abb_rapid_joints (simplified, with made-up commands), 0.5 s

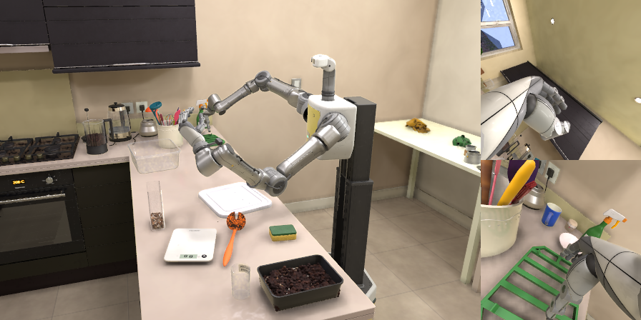R joints 91 83 -122 80 71 -48 100, 667 -711 95, 8 4 -100, 38 -92 0, 104, tips 9 -10 133, 25 112 135, 6 113 135, -11 113 131. L joints 52 25 40 75 114 -74 31, 708 354 442, -24 -87 44, -88 0 -48, 24, tips 15 -30 134, 25 -70 135, 7 -70 135, -11 -71 131. Torso joints 738. Base. Camera 687 1880 791, -9 -94 -34, -99 11 -2
T_ROB_R: MoveAbsJ [91.5,82.6,-122.5,79.5,71.1,-48.2,99.6], v10, fine, tool0;
T_ROB_R: g_MoveTo 103.7;
T_ROB_R: Set_thumb [8.8,-9.9,133.1];
T_ROB_R: Set_index [24.8,112.1,134.7];
T_ROB_R: Set_middle [6.5,112.6,135.1];
T_ROB_R: Set_ring [-11.4,113.1,131.3];
T_ROB_L: MoveAbsJ [51.6,25.0,40.3,75.4,113.6,-74.2,30.8], v10, fine, tool0;
T_ROB_L: g_MoveTo 24.0;
T_ROB_L: Set_thumb [15.2,-30.1,133.8];
T_ROB_L: Set_index [25.1,-70.4,135.1];
T_ROB_L: Set_middle [6.5,-70.2,135.3];
T_ROB_L: Set_ring [-11.2,-71.0,131.0];
Set_torso [738.1];
Set_base [0.0,0.0,0.0];

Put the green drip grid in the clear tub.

T_ROB_R: MoveAbsJ [83.1,79.0,-121.8,77.4,66.0,-43.9,108.0], v150, fine, tool0;
T_ROB_R: g_MoveTo 103.2;
T_ROB_R: Set_thumb [8.9,-10.0,133.1];
T_ROB_R: Set_index [24.1,112.1,134.8];
T_ROB_R: Set_middle [6.6,112.5,135.1];
T_ROB_R: Set_ring [-11.6,113.6,131.0];
T_ROB_L: MoveAbsJ [51.6,25.0,40.3,75.5,113.6,-74.1,30.8], v10, fine, tool0;
T_ROB_L: g_MoveTo 24.1;
T_ROB_L: Set_thumb [15.1,-30.4,133.7];
T_ROB_L: Set_index [25.2,-71.1,135.4];
T_ROB_L: Set_middle [6.6,-70.3,135.3];
T_ROB_L: Set_ring [-11.1,-71.1,131.0];
Set_base [0.0,0.1,0.0];
